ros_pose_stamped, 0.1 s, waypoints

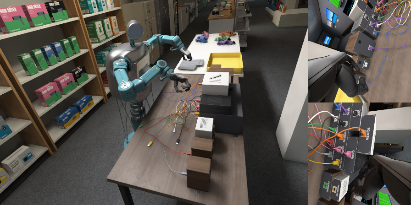R 529 -301 271, 38 -63 -68, 85 52 0, 9, tips 18 30 107, 18 64 108, 6 43 74. L 428 376 228, 13 25 -96, -89 46 0, 13, tips 18 -27 106, 17 -66 108, 7 -43 74. Base. Camera 742 -1279 830, -34 78 -52, 94 33 -12
right_pose: {position: {x: 0.5293, y: -0.3012, z: 0.2705}, orientation: {x: 0.447, y: 0.799, z: -0.196, w: 0.350}}
right_gripper: {position: 0.0088}
right_thumb: {thumb_x: 0.0179, thumb_y: 0.0297, thumb_z: 0.1068}
right_index: {index_x: 0.0179, index_y: 0.0636, index_z: 0.1077}
right_middle: {middle_x: 0.0065, middle_y: 0.0434, middle_z: 0.0743}
left_pose: {position: {x: 0.4278, y: 0.3760, z: 0.2285}, orientation: {x: -0.515, y: 0.846, z: 0.072, w: 0.120}}
left_gripper: {position: 0.0127}
left_thumb: {thumb_x: 0.0176, thumb_y: -0.0273, thumb_z: 0.1065}
left_index: {index_x: 0.0172, index_y: -0.0665, index_z: 0.1080}
left_middle: {middle_x: 0.0066, middle_y: -0.0434, middle_z: 0.0742}
base: {forward: 0.0000, left: 0.0000, turn_left: 0.000}

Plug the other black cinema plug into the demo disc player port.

right_pose: {position: {x: 0.5239, y: -0.3615, z: 0.2611}, orientation: {x: 0.507, y: 0.771, z: -0.212, w: 0.321}}
right_gripper: {position: 0.0093}
right_thumb: {thumb_x: 0.0179, thumb_y: 0.0291, thumb_z: 0.1070}
right_index: {index_x: 0.0177, index_y: 0.0648, index_z: 0.1072}
right_middle: {middle_x: 0.0062, middle_y: 0.0435, middle_z: 0.0738}
left_pose: {position: {x: 0.4279, y: 0.3761, z: 0.2283}, orientation: {x: -0.514, y: 0.846, z: 0.072, w: 0.120}}
left_thumb: {thumb_x: 0.0180, thumb_y: -0.0268, thumb_z: 0.1062}
left_index: {index_x: 0.0173, index_y: -0.0655, index_z: 0.1081}
left_middle: {middle_x: 0.0066, middle_y: -0.0434, middle_z: 0.0727}
base: {forward: 0.0000, left: 0.0004, turn_left: 0.000}
